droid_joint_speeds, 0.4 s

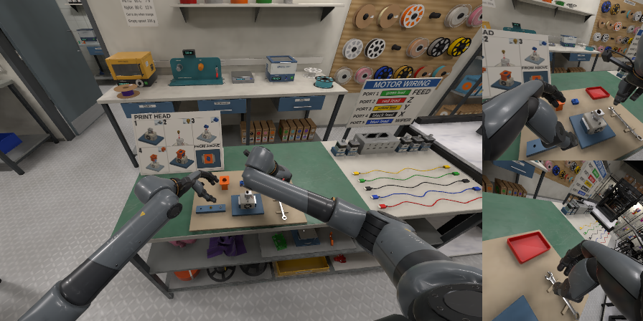R joints 35 40 -46 96 20 -110 118, 584 -265 102, 2 1 -100, 24 -97 -1, 23, tips 17 27 123, 25 66 124, 6 67 124, -13 40 67. L joints 24 33 -39 109 41 -48 58, 572 -14 152, -10 -67 -73, -99 15 0, 68, tips 17 -5 124, 27 -89 125, 6 -89 124, -13 -40 67. Torso joints 757. Camera 133 -18 668, 73 -17 -66, -22 -98 0

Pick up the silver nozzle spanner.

[0.22, 0.36, -0.50, 0.15, 0.84, -0.14, 1.23, 0.76, 0.000, 0.000, 0.000, 0.000, 0.000, 0.000, 0.000, 0.000, 0.000, 0.000, 0.000, 0.000, 0.03, -0.42, -0.18, -0.51, -0.11, 0.39, -0.05, 0.29, 0.000, 0.000, 0.000, 0.000, 0.000, 0.000, 0.000, 0.000, 0.000, 0.000, 0.000, 0.000, 0.000]
